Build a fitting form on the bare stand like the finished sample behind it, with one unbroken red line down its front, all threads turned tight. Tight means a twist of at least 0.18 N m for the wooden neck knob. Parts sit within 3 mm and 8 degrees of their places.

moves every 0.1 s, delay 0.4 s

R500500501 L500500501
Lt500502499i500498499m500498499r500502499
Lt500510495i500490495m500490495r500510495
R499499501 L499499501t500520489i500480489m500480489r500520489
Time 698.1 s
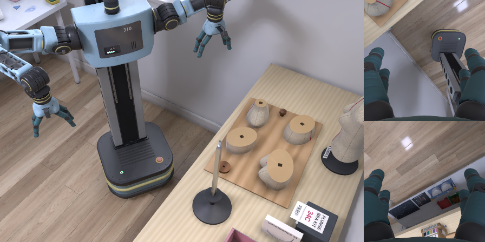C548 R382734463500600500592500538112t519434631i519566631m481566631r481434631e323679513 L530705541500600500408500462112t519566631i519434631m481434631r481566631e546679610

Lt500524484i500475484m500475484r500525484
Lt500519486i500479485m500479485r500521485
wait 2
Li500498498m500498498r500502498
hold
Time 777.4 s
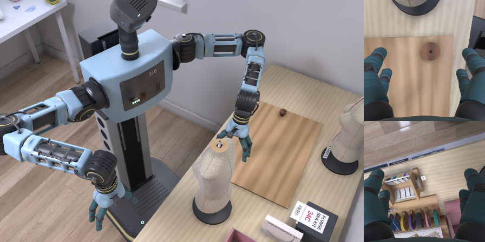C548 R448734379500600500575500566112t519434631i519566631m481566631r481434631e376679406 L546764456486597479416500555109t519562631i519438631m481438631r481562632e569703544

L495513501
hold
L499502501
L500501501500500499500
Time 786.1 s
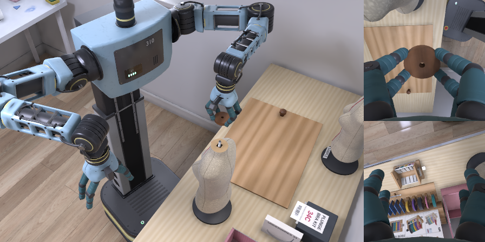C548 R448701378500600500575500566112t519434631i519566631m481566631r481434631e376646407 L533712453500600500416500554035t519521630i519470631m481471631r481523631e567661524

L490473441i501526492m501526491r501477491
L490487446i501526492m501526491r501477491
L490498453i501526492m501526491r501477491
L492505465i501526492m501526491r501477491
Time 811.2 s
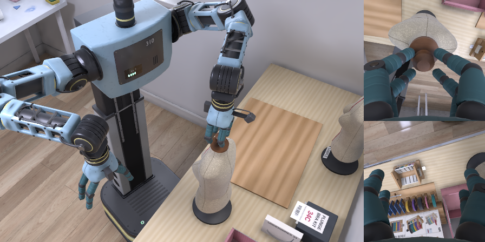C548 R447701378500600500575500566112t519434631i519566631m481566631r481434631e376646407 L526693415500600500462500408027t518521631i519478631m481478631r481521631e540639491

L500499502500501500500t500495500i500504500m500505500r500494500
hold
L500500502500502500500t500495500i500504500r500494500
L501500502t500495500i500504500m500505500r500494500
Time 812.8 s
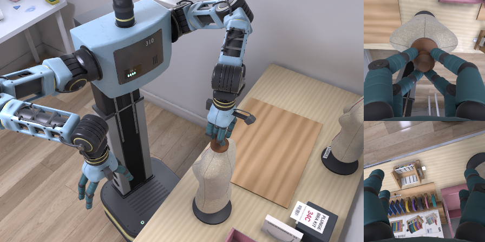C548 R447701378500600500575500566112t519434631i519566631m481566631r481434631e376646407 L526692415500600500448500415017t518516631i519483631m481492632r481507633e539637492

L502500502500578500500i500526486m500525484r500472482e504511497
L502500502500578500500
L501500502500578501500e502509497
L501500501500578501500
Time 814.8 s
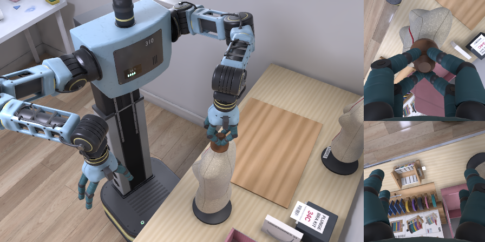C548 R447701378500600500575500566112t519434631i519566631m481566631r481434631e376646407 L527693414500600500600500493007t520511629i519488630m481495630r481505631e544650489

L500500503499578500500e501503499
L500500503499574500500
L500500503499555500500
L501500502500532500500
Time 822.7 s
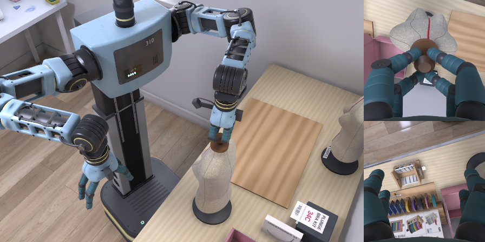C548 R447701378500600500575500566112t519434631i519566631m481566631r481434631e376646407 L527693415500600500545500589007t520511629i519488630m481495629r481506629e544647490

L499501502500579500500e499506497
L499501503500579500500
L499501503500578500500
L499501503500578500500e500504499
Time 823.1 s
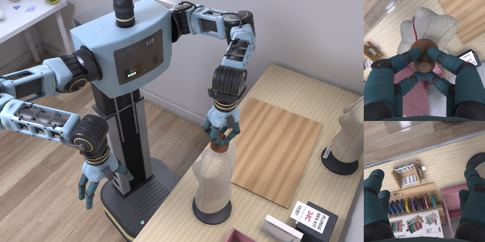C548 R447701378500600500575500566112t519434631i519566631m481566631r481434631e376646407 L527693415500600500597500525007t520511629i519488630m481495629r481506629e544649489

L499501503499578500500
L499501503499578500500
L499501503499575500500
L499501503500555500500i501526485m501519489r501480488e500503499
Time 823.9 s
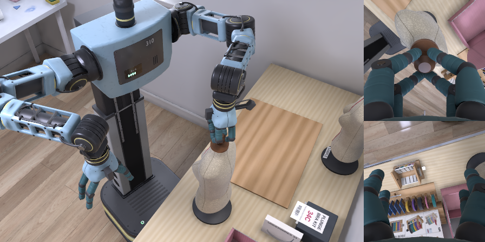C548 R448701378500600500575500566112t519434631i519566631m481566631r481434631e376646407 L527693415500600500514500401007t520511629i519488630m481495629r481506629e545653489

Lt498485493i501526485m501519489r501480488
Lt499489495i501520489m501514492r501485492
L499500502500499500500t500496499i500507497m500505498r500495498
L499500502500497500500t500501500i500499500m500499500r500501500
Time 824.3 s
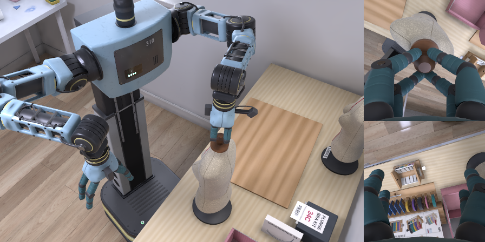C548 R448701378500600500575500566112t519434631i519566631m481566631r481434631e376646407 L527693415500600500486500401007t520511629i519488630m481495629r481506629e545653489

L499501502500492500500t500503500i500497500m500497500r500503500
L500501502500484500500t500505500i500495500m500495500r500505500
L500501501500465500500t499509501i500492500m500485501r500512501
L500500501500446500500t499510501i500492500m500483501r500515501e497497498
L501499501500432500500i500495500m500487501r500512501
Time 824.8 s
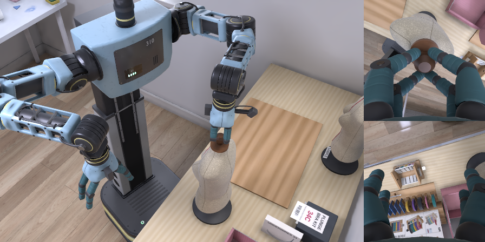C548 R448701378500600500575500566112t519434631i519566631m481566631r481434631e376646407 L526693415500600500487500401010t520513630i519487630m481494629r481508629e545652489

L501498501500425500500t499501501i500499501m500495501r500505501
L501499501500423500500t499498501r500500501e497496499
L501499501500422500500
L501499501500422500500t500498500m500501500e496493499
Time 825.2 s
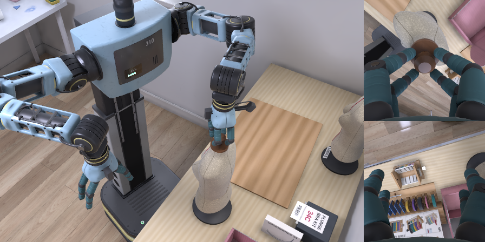C548 R447701378500600500575500566112t519434631i519566631m481566631r481434631e376646407 L526694415500600500516500401025t519521630i519480630m481483630r481517630e545653489

L501499501500422500500
L502499502500422500500
L502499502500421500500e498495500
L502499502500421500500
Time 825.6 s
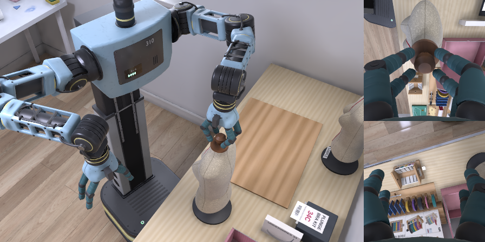C548 R448701378500600500575500566112t519434631i519566631m481566631r481434631e376646407 L527693415500600500589500454027t518522631i519479631m481478631r481521631e544651489

L501499503500421500500
L501499503500422500500e498493501
L501499504500422500500
L501499504500422500500
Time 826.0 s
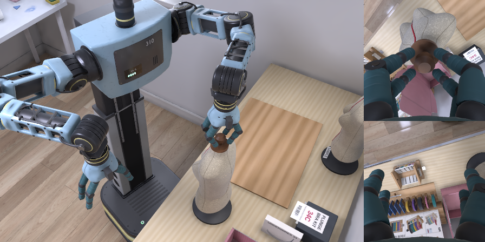C548 R448701378500600500575500566112t519434631i519566631m481566631r481434631e376647407 L527693415500600500593500536026t519521631i519479631m481479631r481521631e544649489

L500499503500421500500e497492502
L500499503500421500500
L500499503500421500500
L499499503500422500500e497492502
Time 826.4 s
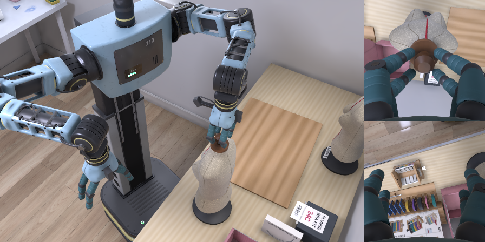C548 R448701378500600500575500566112t519434631i519566631m481566631r481434631e376646407 L527693415500600500535500594026t519521631i519479631m481479631r481521631e544647490

L499500504500422500500
L499499503500422500500
L499499503500421500500e495490501
L499499502500421500500
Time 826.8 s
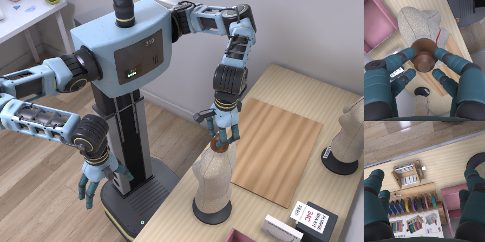C548 R448701378500600500575500566112t519434631i519566631m481566631r481434631e376646407 L527693415500600500452500588026t519521631i519479631m481479631r481521631e543645490

L498499502500422500500
L498500502500422500500e492490500
L498499502500422500500
L499499501500421500500
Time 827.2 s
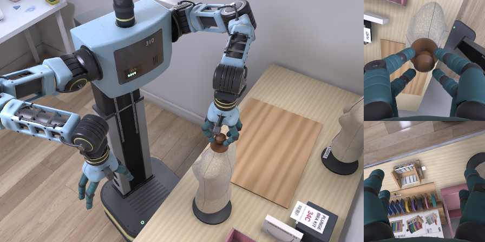C548 R448701378500600500575500566112t519434631i519566631m481566631r481434631e376646407 L527693416500600500403500522026t519521631i519479631m481479631r481521631e543642491

L499499501500425500500e490489499
L500499501500445500500
L500499501500468499500
hold
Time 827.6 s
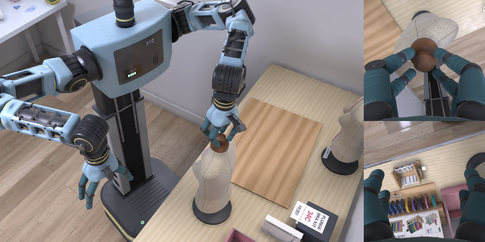C548 R448701378500600500575500566112t519434631i519566631m481566631r481434631e376646407 L526693416500600500419500442026t519521631i519479631m481479631r481521631e541639492

hold
hold
hold
Lt500495500i500506500m500505500r500495500
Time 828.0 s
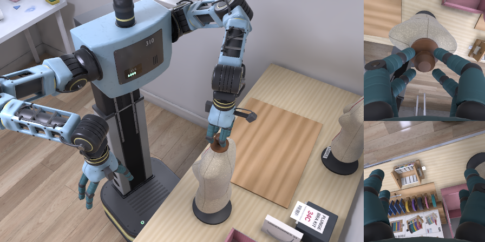C548 R448701378500600500575500566112t519434631i519566631m481566631r481434631e376646407 L526693415500600500464500407026t519521631i519479631m481479631r481521631e538636492

L500500502500501500500
L500500502500502500500t500495500i500506500r500495500
Lt500495500i500506500m500505500r500495500
Lt500499500i500501500m500505500r500495500
L500499503499502500500r500495500
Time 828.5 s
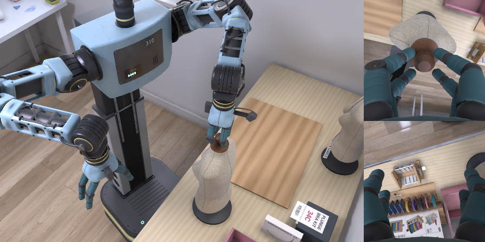C548 R448701378500600500575500566112t519434631i519566631m481566631r481434631e376646407 L526693415500600500466500406024t519520631i519480631m481479631r481520631e538635492

Li500500499m500505500r500495500
L500499503500504500500m500505500r500495500
L500499502500508500500r500495500
L500500502500516500500m500505500r500500499
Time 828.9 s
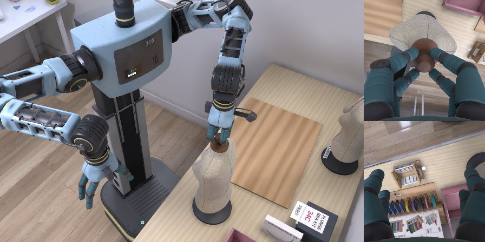C548 R448701378500600500575500566112t519434631i519566631m481566631r481434631e376646407 L526693415501600500464500407015t519516632i519484632m481484631r481515631e538636492

L500500503500534500500m500505500
L501500503500553500500m500505500r500501500e505508499
L501500503500567500500t500492497i500512496m500509496r500488496
L502500503500574501500t500485493i500522490m500516490r500477489
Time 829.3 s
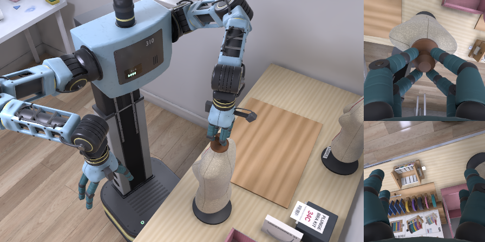C548 R448701378500600500575500566112t519434631i519566631m481566631r481434631e376646407 L527693415501600500462500408016t519516632i519484631m481490631r481510632e538636492

L502500502500577501500t500480490i500529484m500522485r500471483e506511498
L502500503500578501500i500527485m500523485
L501500503499578500500t499484493i500526486m500523485
L501500502499578500500e504511497
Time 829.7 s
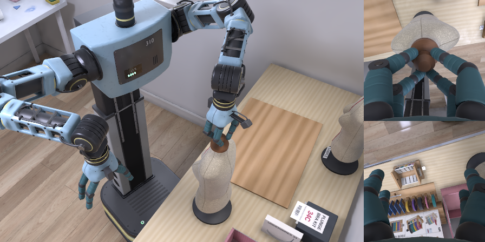C548 R448701378500600500575500566112t519434631i519566631m481566631r481434631e376646407 L527693416500600500423500436015t519516631i519484631m481495631r481509631e540638492

L501500502499578500500
L501500502500579500500
L501500501500579500500e500509496
L501500501500579500500
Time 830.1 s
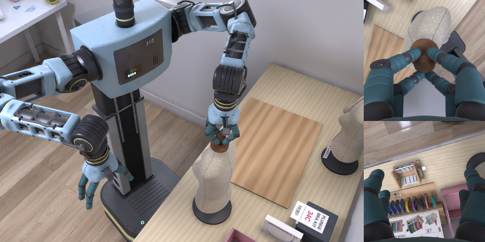C548 R448701378500600500575500566112t519434631i519566631m481566631r481434631e376646407 L527693416500600500400500503007t520511629i519488630m481495630r481506630e542641491

L501500501500578501500
L501500501500578501500e500509496
L500500501500578500500t498486494m500524484
L500501501500578500500
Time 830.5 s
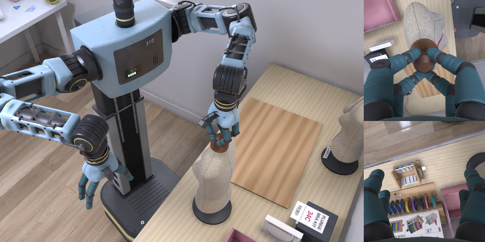C548 R448701378500600500575500566112t519434631i519566631m481566631r481434631e376646407 L527693415500600500445500584007t520511629i519487630m481495630r481506630e543644491

L499501501500578500500e499507496
L499501501500578500500
L499501502500578500500
L499501502500579500500e499506497
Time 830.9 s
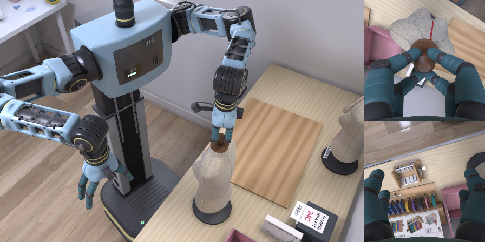C548 R447701378500600500575500566112t519434631i519566631m481566631r481434631e376646407 L528693415500600500516500599007t520511629i519487630m481495630r481506630e544647490

L499501502500579500500
L499501502500579500500
L499501503500578500500e500505498
L499501503500578500500t499487494i501525486m501525483
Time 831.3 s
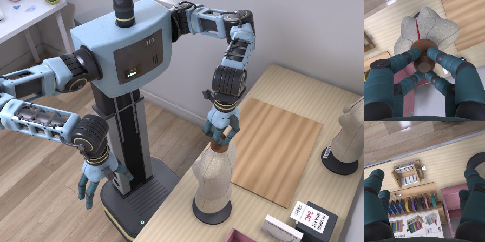C548 R447701378500600500575500566112t519434631i519566631m481566631r481434631e376646407 L527693415500600500584500554007t519511629i519488630m481495630r481506630e544649489

L499501503500578500500
L499501504500578500500i501525487m501525483e501505498
L499500504500578500500i501525487m501525483e501504499
L500500504500575500500i501525487m501525483e501503500
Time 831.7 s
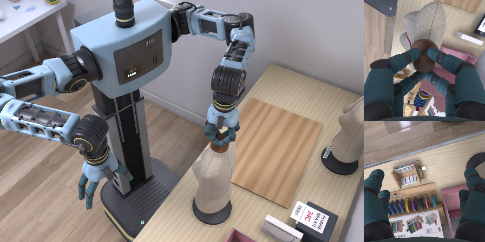C548 R447701378500600500575500566112t519434631i519566631m481566631r481434631e376646407 L527693415501600500596499472007t519511629i519488630m481495630r481506630e544651489

L500500503500555500500i501525487m501525483
L500500503500532500500i501525486m501525482
Li501525486m501525482
Li502525486m501525482
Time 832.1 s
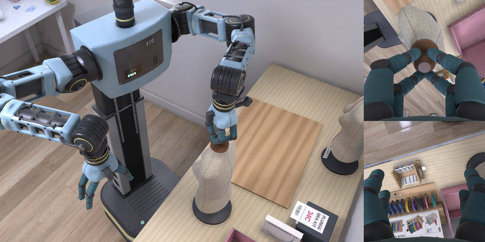C548 R448701378500600500575500566112t519434631i519566631m481566631r481434631e376646407 L527694415501600500533500406007t520511629i519488630m481496630r481506630e545652489

Li502525487m501525482
Lt498487494i502525487m501525482
Lt499490496i501519491m501520488r500480489
Lt500497499i500507498m500507497r500493497
